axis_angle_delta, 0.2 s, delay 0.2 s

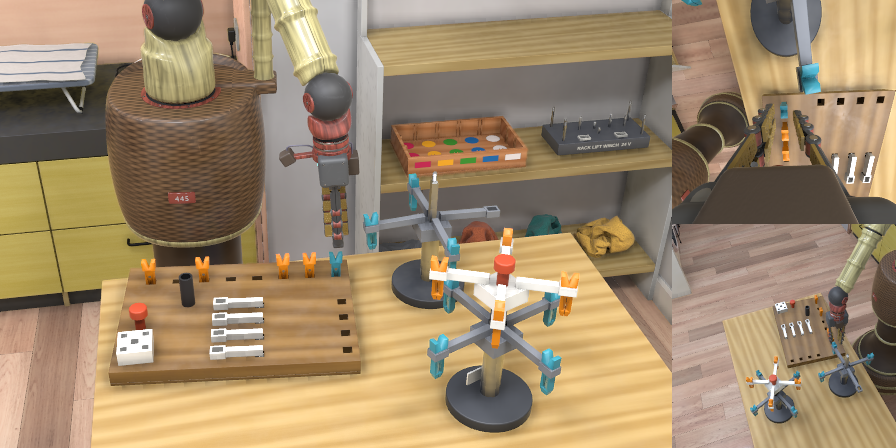R 546 333 129, 0 5 -100, 100 1 0, 30. Camera 1973 252 1059, -84 5 -54, 6 100 0

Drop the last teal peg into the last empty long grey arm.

position: 0.0 -0.1 -1.9; rotation: 0.32 -0.91 0.25 0.2
